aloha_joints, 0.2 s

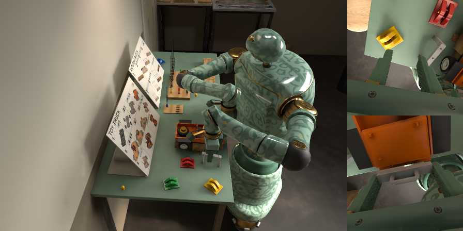R joints 94 2 -79 120 -141 131 94, 308 41 122, 0 0 -100, -42 -91 0, 83. L joints 122 47 -100 111 139 -108 79, 476 202 173, -1 -1 -100, -33 -95 1, 41. Torso joints 230. Base. Camera 859 813 1017, -26 -70 -66, -94 35 0
[2.130, 0.812, -1.746, 1.946, 2.422, -1.883, 1.380, 0.37, 1.633, 0.028, -1.375, 2.096, -2.454, 2.286, 1.642, 0.76, 0.230, 0.000, 0.000, 0.000]

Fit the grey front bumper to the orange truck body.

[2.130, 0.812, -1.746, 1.946, 2.422, -1.883, 1.380, 0.37, 1.624, 0.029, -1.384, 2.095, -2.463, 2.281, 1.650, 0.67, 0.230, 0.000, 0.000, 0.000]
